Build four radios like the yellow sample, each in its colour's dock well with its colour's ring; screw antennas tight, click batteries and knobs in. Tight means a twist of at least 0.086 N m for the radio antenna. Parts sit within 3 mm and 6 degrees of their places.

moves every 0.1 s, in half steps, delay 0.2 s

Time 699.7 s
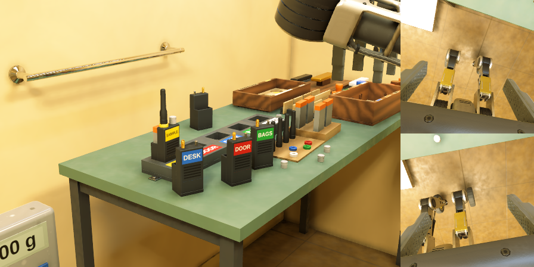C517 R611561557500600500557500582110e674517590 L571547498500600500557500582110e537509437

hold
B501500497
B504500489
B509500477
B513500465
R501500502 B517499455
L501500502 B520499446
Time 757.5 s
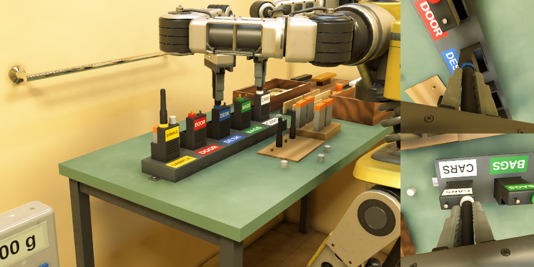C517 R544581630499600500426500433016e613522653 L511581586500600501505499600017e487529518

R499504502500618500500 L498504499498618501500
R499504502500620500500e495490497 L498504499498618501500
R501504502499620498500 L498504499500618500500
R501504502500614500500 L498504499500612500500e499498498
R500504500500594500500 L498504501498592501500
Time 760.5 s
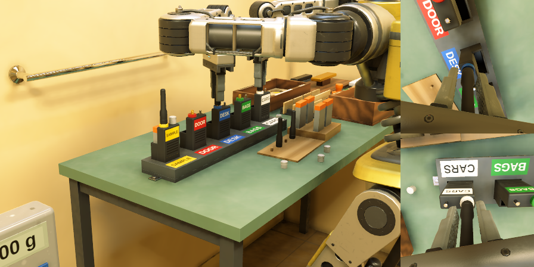C517 R544581630500600500486500401026e612523653 L510581586500600500439500579028e487529518

R500500500500382500500 L500500500498382501500
R500500500500382500500 L500500500500382500500
R500500500500382500500 L500500500500382500500
R500500500498382501500e500500500 L500500500500382500500
R500502500498382501500 L500500500500384500500
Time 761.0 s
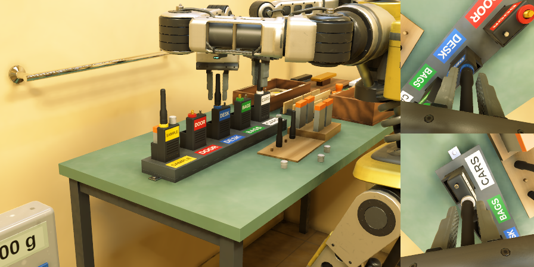C517 R544581630500600500574500433026e612524653 L510581586500600500400500493028e487528518

R500500500500382500500 L500500500500384500500
R502500499500382500500 L500500500500382500500e499494498
R500500500500382500500 L500500500500382500500
R500500500500382500500 L500500500500382500500
R500500500500382500500 L500500500500382500500
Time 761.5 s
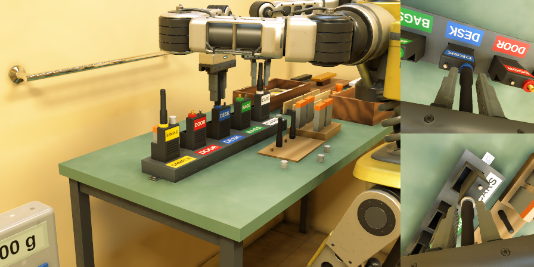C517 R544581630500600500593500536026e612525653 L510581586500600500460500408028e487527518

R500500500500382500500 L500500500500382500500
R501500502500386500500 L500500500500386500500e500494500
R500500500500406500500 L500500500500406500500
R500500500500432500473 L500500500500432500473
R500502500499464498500 L500502500498464499500
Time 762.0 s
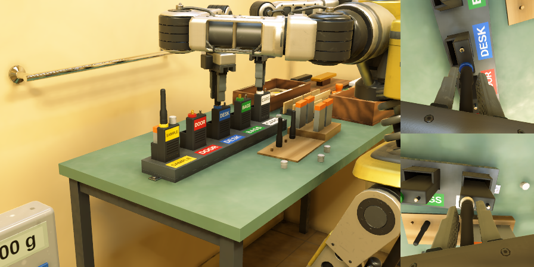C517 R544581630500600500508500600026e613526653 L510581586500600500566500425028e487526518

R500500500500488500500
L500500500500498500500
R500500500500504500500 L500500500500504500500
R498500501500524500500 L500500500500526500500
R500500500500550500500 L500500500500550500500
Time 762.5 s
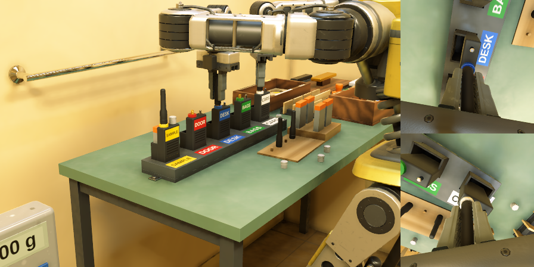C517 R544581630500600500492500600016e612526653 L510581586500600500577500436017e487527518

R500500500500582500500 L500500500500580500500
R500500500500606500500e502492499 L500500500500604500500
R500500500500616500500 L500500500500616500500e499500498
R500500500500618500500 L500500500500618500500
R500500500500618500500 L500500500500618500500
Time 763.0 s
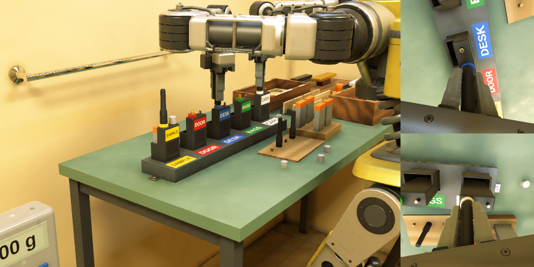C517 R544581630500600500564500577016e612525653 L510581586500600500510500400017e487527518

R500502500502618499500 L502500499500618500500
R500500500502618499500 L500500500500618500500
R500500500500618500500 L500500500499618498500
R500500500500618500500 L499500498499618498500
R500500500500618500500 L499500498500618500500
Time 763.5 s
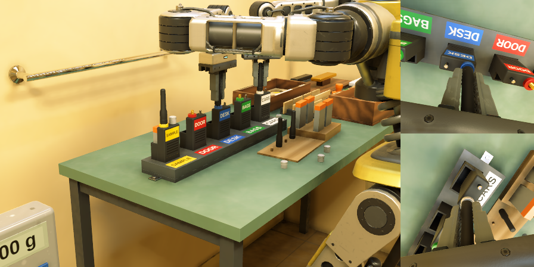C517 R544581630500600500599500489016e612524653 L510581586500600500423500437017e487528518

R500500500502618499500e502490499 L499500498500618500500
R500500500502618499500 L499500498500618500500e500496500
R500500500502618499500 L499500498500618500500
R500502500502618499500 L500500500498618501500
R500502500502618499500 L500500500499616502500
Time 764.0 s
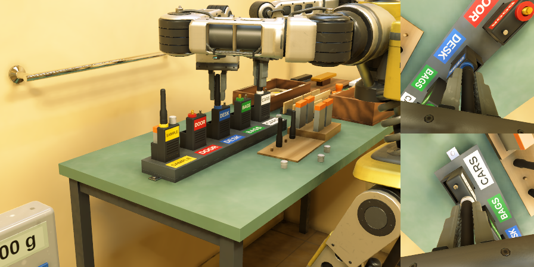C517 R544581630500600500525500403016e612522653 L510581586501600501413500550017e487528517

R500500500500618500500 L500500500498616501500
R500500500500618500500 L498500499500618500500
R500500500502618499500 L498500499500618500500
R500500500502618499500 L499500498501618502500
R500500500500618500500e499490498 L500502500501618502500
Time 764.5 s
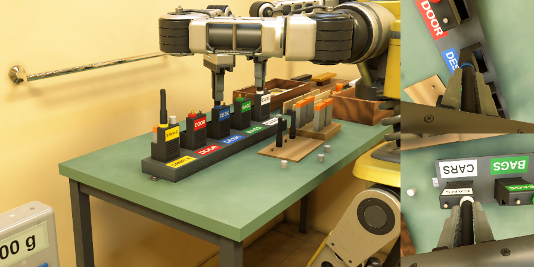C517 R544581630500600500426500433016e612522653 L510581586501600500503500600017e487529518

R501500502500618500500 L500500500498618501500e500496500
R498500501500618500500 L498500501498618501500
R498500501500618500500 L498500501500618500500
R500502500502614499500 L500500500500614500500
R500502500500594500500 L500500500500594500500
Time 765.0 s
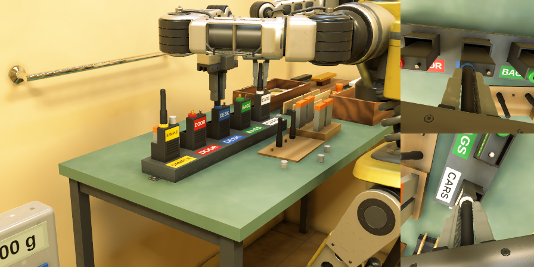C517 R544581630500600500406500535016e612520653 L510581586501600500590499543017e487529518

R500502500500568500500 L500500500500568500500
R500502500500536500500 L500500500500536500500
R500500500500512500500 L500500500500512500500
hold
hold
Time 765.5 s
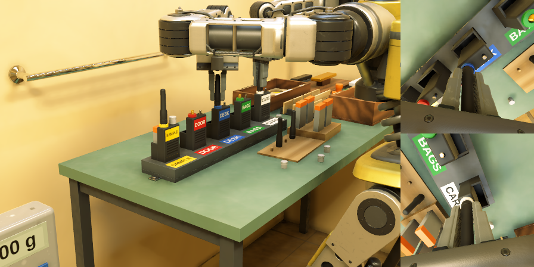C517 R544581630500600500437500577016e612520653 L510581586501600500600499492017e487529518

R498500501500500500510 L500500500500500500510
hold
hold
hold
R502500499500486500500 L500500500500486500500
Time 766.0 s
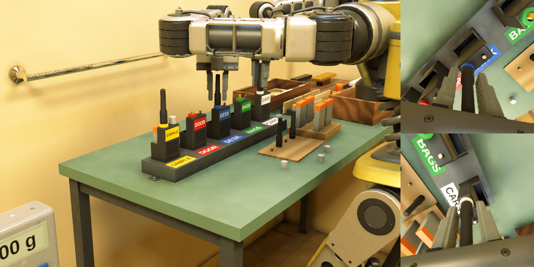C517 R544581630500600500437500578026e612520653 L510581586500600500600500492027e487529518

R502500499500464500500 L500500500500464500500
R500500500500434500500 L500500500500434500500
R500500500500406500500e500504500 L500500500500406500500e500494500
R500500500500388500500 L500500500500390500500
R500498500500382500500 L500498500500384500500
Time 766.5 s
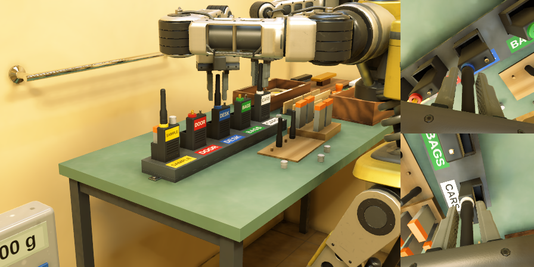C517 R544581630500600500414500550026e612521653 L510581586500600500596500527027e487529518

R498500501500382500500 L500500500498382501500
R500500500500382500500e500500500 L500502500498382501500
R500500500500382500500 L500502500500382500500
R500500500500382500500 L500500500500382500500
R500502500499382498500 L500500500500382500500
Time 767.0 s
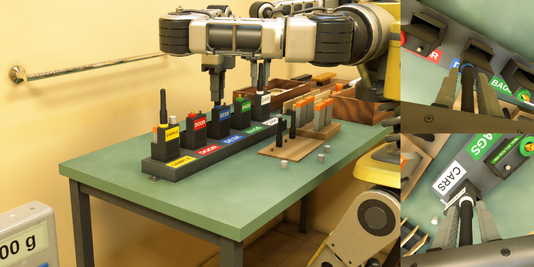C517 R544581630500600500421500438026e612522653 L510581586500600500511500599027e487529518

R500500500500382500500e500504500 L500500500500382500500e499492498
R500500500498382501500 L500500500500382500500
R500500500500382500500 L500498500500382500500
R500500500500382500500 L500498500500382500500
R500500500500382500500 L500500500500382500500
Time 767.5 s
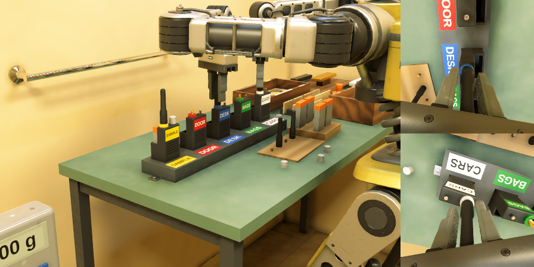C517 R544581630500600500519500402026e612523653 L510581586500600500417500555027e487528518

R500500500500382500500e500498500 L500500500500384500500
R500500500500382500500 L500500500500384500500
R500500500500382500500 L500500500498382501500
R500500500499382498500 L500500500498382501500
R500500500499382498500 L500500500500382500500
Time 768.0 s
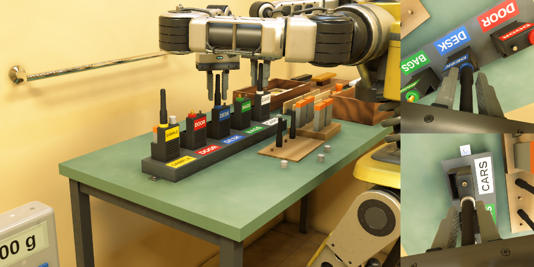C517 R544581630500600501596500472026e612524653 L510581586500600500412500452027e487528518

R500500500498382501500 L500500500500382500500e499494496
R500500500498384501500 L500500500500382500500
R500500500500384500500 L500500500500382500500
R500500500500382500500 L500502500498382501500
R500500500500382500500e500500500 L500500500498382501500
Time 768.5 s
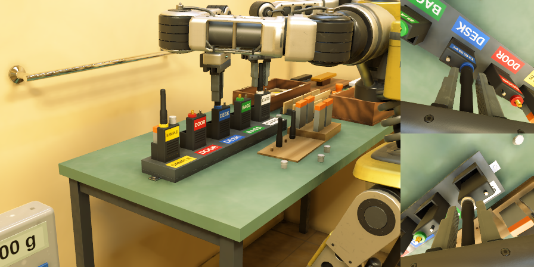C517 R544581630500600500577500564026e612526653 L510581586500600500491500400027e487527518

R501500502500394500500 L502500499500396500500
R500500500500418500500 L502500499500420500500
R500500500500448500473 L500500500500448500474
R500500500500478500500 L500500500500476500500
hold
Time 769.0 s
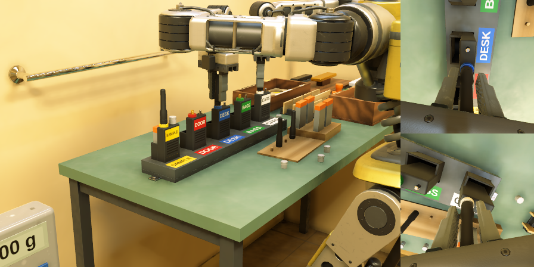C517 R544581630500600500497500600026e612526653 L510581586500600500573500432022e487527518

R500500500500500500500
R500500500500512500500 L498500501500514500500
R500500500500536500500 L498500501500536500500
R500500500500566500500 L500500500500566500500
R500500500500596500500e499492498 L500500500500594500500e498496501
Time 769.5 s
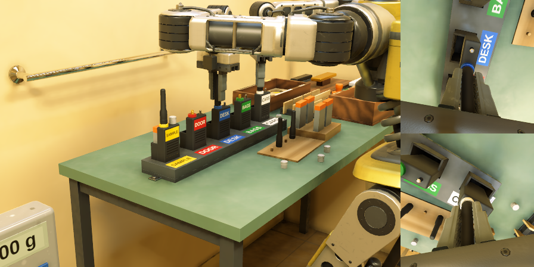C517 R544581630500600500498500600016e612526653 L510581586501600500572499431017e487527518

R500500500500612500500 L500500500500612500500
R500500500500616500500 L500500500500618500500
R500500500500618500500 L502500499500618500500
R500500500500618500500 L502500499500618500500
R500500500500618500500 L500500500502618499500
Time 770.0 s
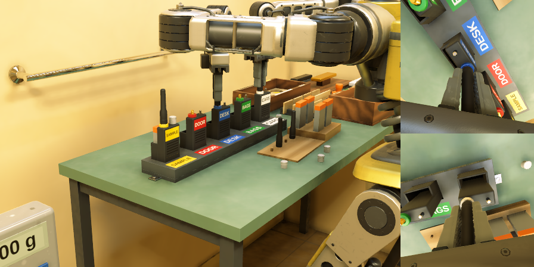C517 R544581630500600500585500552016e612525653 L510581586500600499477499403017e487527518

R500500500500618500500e498492499 L500500500502618499500
R499500498500618500500 L500500500500618500500
R499500498500618500500 L500500500500618500500
R500500500500618500500 L500500500499616498500e499498498
R500500500500618500500 L500500500499616498500
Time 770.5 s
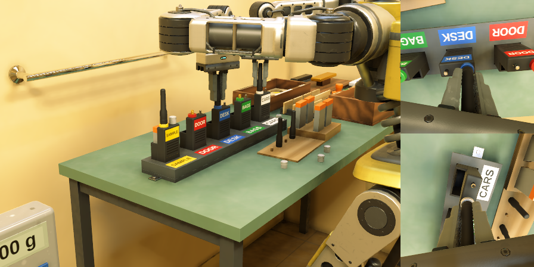C517 R544581630500600500586500448016e612524653 L510581586500600500403500476017e487528518

R500500500500618500500 L500500500500618500500
R500500500502618499500 L499500498500618500500
R498500501502618499500e498494499 L499500498500618500500
R498500501502618499500 L499500498500618500500
R500500500502618501500 L500500500498618501500
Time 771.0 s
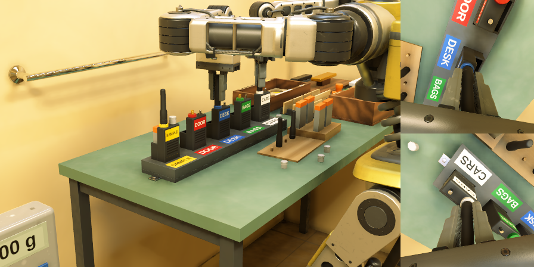C517 R544581630501600500504500400016e612523653 L510581586500600500426500567017e487529518

R500502500502618501500e502490499 L500500500498618501500
R501500502501618502500 L500500500498618501500e501494502
R499500502500618500500 L498500499500618500500
R498500501502618499500 L498500499500618500500
R498502501502618499500 L499500498500618500500
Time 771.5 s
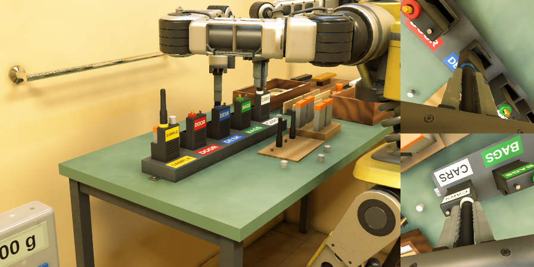C517 R544581630500600499413500450016e612521653 L510581586500600500525500597017e487529518

R500500500502618501500 L500502500499618502500
R500500500502618501500 L500502500499618502500
R500500500500606500500 L498500501500604500500
R498500501500582500500 L498500501500580500500
R500500500500552500500e499490498 L500500500501552502500
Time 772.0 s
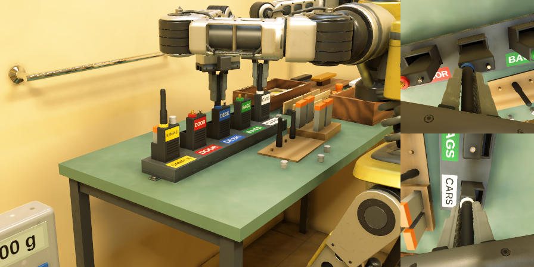C517 R544581630500600500415500553016e612521653 L510581586500600500597500523017e487529518

R500500500500522500500 L500500500501524502500
R500500500500506500500
hold
hold
R500500500500500500510 L500500500500500500510
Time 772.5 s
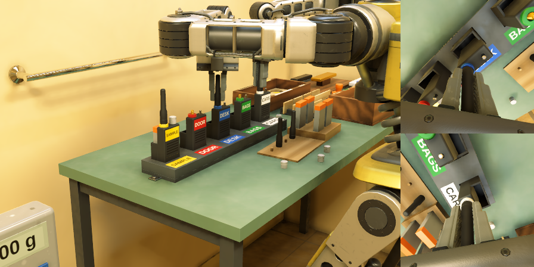C517 R544581630500600500437500578016e612520652 L510581586500600500600500491017e487530518

hold
hold
hold
R500500500500486500500 L500500500498486501500e499494502
R500500500500464500500 L500500500498464501500
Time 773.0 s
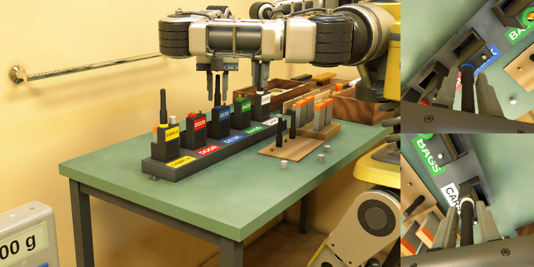C517 R544581630500600500437500578026e612520652 L510581586501600500600499491027e487530518

R500500500500436500500 L500500500500436500500
R500500500500408500500 L500502500500408500500
R500500500500392500500 L500500500500390500500
R501500502500386500500e500504500 L500498500500384500500e500494500
R500500500500384500500 L500498500500384500500
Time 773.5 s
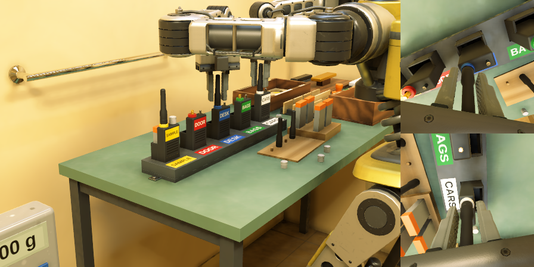C517 R544581630500600500403500523026e612521653 L510581586500600500584500555027e487529518

R500500500500384500500 L500500500500384500500
R500500500500386500500 L500502500500382500500
R500500500500386500500 L500500500498382501500
R500500500500386500500 L500500500498384501500
R500500500500386500500 L500500500500384500500
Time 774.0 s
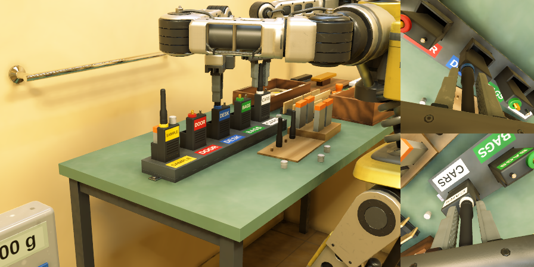C517 R544581630500600500425500433026e612522653 L510581586500600500502500600027e487529518

R500500500500384500500 L500500500500384500500e499494498
R500500500500384500500 L500500500500384500500
R500500500500386500500 L500500500500384500500
R500502500499386498500 L500502500500384500500
R500500500499398498500 L500500500500396500500
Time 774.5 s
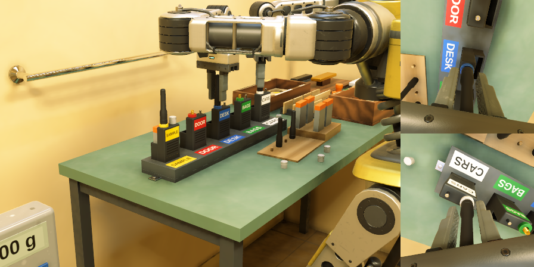C517 R544581630500600500522500403026e612524653 L510581586500600500413501549027e487528518

R500500500498420501500 L500500500500418500500
R500500500498448501473 L500500500500448500473
R500500500500478500500 L500500500500478500500
hold
hold
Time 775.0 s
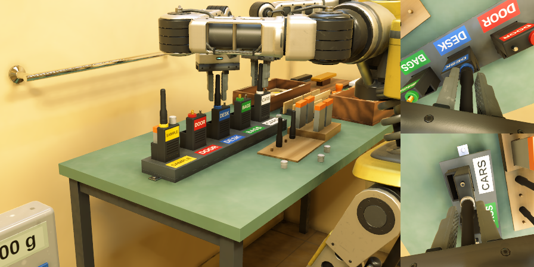C517 R544581630500600500581500442017e612525653 L510581586501600500403501478017e487529518

R500500500500512500500 L499500498498512501500
R500500500500536500500 L500500500498536501500
R500500500500564500500e499492498 L500500500500566500500e498492501
R500500500500592500500 L499500498500594500500
R500500500500608500500 L499500498500610500500
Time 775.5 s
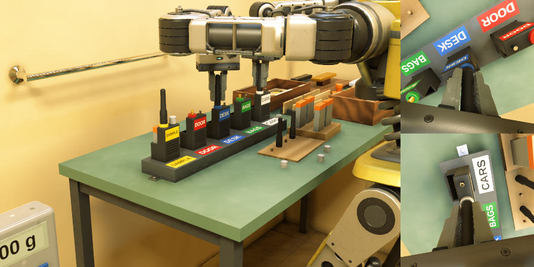C517 R544581630500600500564500423016e612524653 L510581586500600500400500503017e487528518

R500500500500614500500 L500500500500614500500
R500500500500616500500 L500500500500616500500
R500500500500616500500 L500500500500618500500
R500500500500614500500e498492499 L500500500500616500500
R500500500500614500500 L500500500500616500500
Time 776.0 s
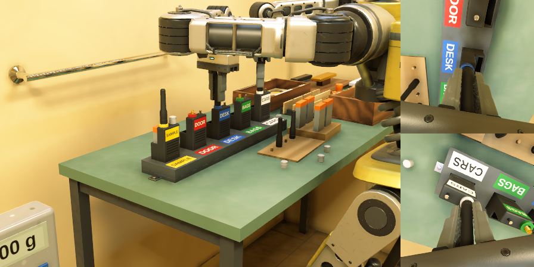C517 R544581630500600500476500403016e612523653 L510581586500600500444500583017e487529518

R500500500500616500500 L500500500500616500500
R500500500500616500500 L500500500500616500500
R500500500500616500500 L500500500500618500500
R500500500502616499500e495490497 L501500498500618500500
R500500500502616499500 L499500498500618500500e499496498
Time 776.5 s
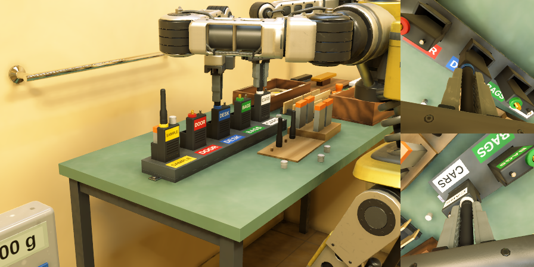C517 R544582630500600500401500483017e612522653 L510581587500600500555500584017e487529518

R499500498500618500500 L499500498500618500500
R498500501500606500500 L500500500500606500500
R498500501500582500500 L500500500500584500500
R498500501500552500500 L501500502500554500500
R498500501500526500500 L501500502500526500500
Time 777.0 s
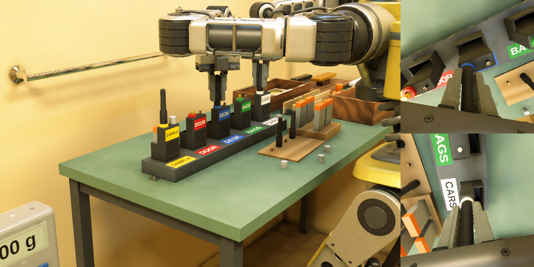C517 R544581630500600500425500566017e612520653 L510581586501600500600500509017e487529518

hold
hold
R500500500500500500511 L500500500500502500511
hold
hold
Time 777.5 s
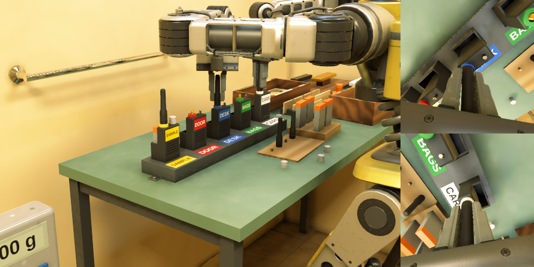C517 R544581630501600500436500577018e612520653 L510581586500600499600500492025e487529518

hold
R500498500 L500498500
R500488500 L500488500
R500472500 L500472500
R500450500 L500450500
R502434501 L500434500
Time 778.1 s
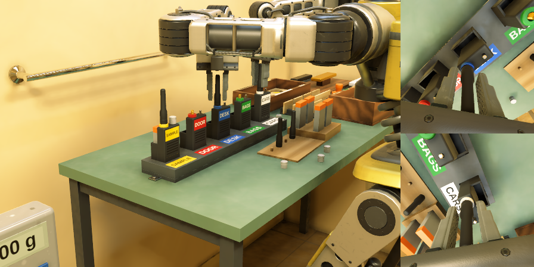C517 R544580630501600500436500577027e612519652 L510580586500600499600500491028e487528518

R502426501500498500500 L502426499500498500500
R508428500501492502500 L508428500500490500500
R532438502503464503500 L528442503500460500500e510460514
R557452504505436505525e560482509 L550460503500430500505
R566486506505422505500 L567488503500408500500
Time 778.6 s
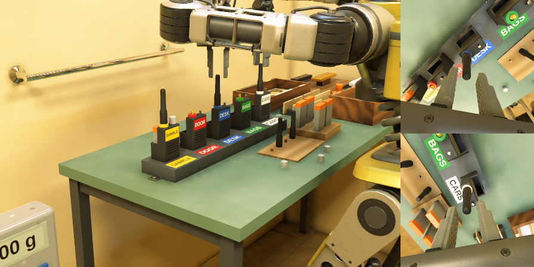C517 R545562630499600500432499573027e616512652 L511562586500600500600500498028e489519520

R563520504507418504500 L569516503500396500500
R566556506509408504500 L567544503500390500500
R574576506511398503500 L565560504499388498500
R578584507515392502500 L567568503499390498500
R576582505517392502500e596540494 L565570502500390500500
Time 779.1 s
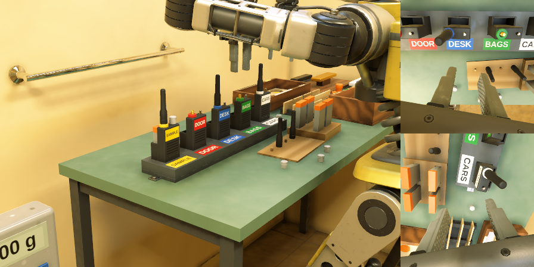C517 R565568632492600505400492494052e637518656 L531567587500600500555500583033e491517527

R569576505516400500500e590532487 L565570502500390500500
R561566503516414500500e576530482 L565568502500390500500
R544548503512438499500e560520484 L561564503500396500500
R527528501508462498500 L552556503502408499500
R513512501504482499500 L537540501502432499500
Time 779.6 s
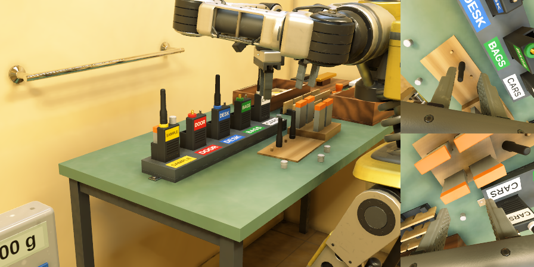C517 R582587633484598510438498422052e659527652 L548585588500600499460500592033e496522538

R504504499502494499500 L523524500500456500500
L511512501500478500500
L504504501
hold
hold
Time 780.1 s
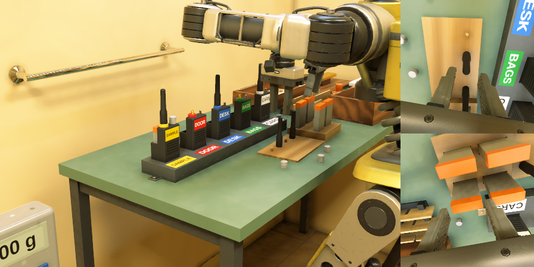C517 R584588633484598511444500417052e660528652 L554591588500600500430500571033e499526543

R501508502 L499508498
R501516502 L499522496499502498500
R500524500 L499544496
R500526500e500504500 L499562498e503526503
R500524500e499504502 L500570500
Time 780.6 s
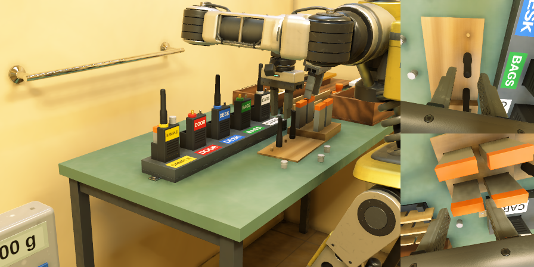C517 R584592633484598511444500417052e660529652 L554598588501600500430501572033e499529542

R498518501e497506503 L500566500
R498512501 L500550500
R500504500500500500460 L500530500
R502500499500500500460 L502514499
R500500500500500500460
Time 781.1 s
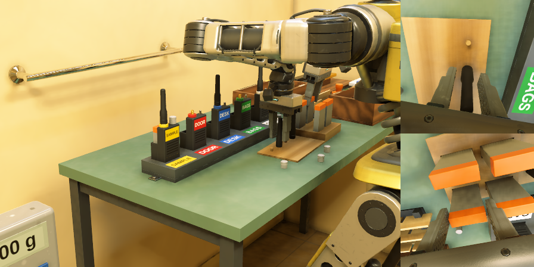C517 R584595633484598511444500417048e660530652 L554611588501600500430501572033e500536544

R500500500500500500490
R500500500500500500490 L498500501500500500468
R500500500500500500490
L500500500
hold
